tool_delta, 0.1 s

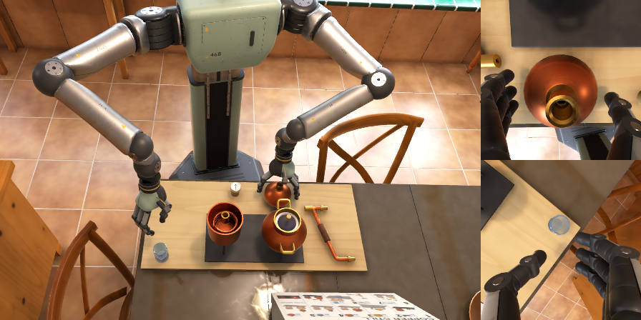R -205 1203 574, 2 94 -33, -72 -21 -66, 38, tips 0 -29 145, 23 27 146, 0 27 146, -23 27 147. L 213 1323 775, -1 95 -31, -100 1 7, 119, tips 0 69 145, 23 -68 147, 0 -67 147, -23 -67 147. Base. Camera 2164, 4 82 56, 100 -5 0

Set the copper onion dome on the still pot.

R500500500500500500501t500500500i500500500m500500500r500501500 L498500512500500500501t500500499i500500501m500499500r500499500 B500500500
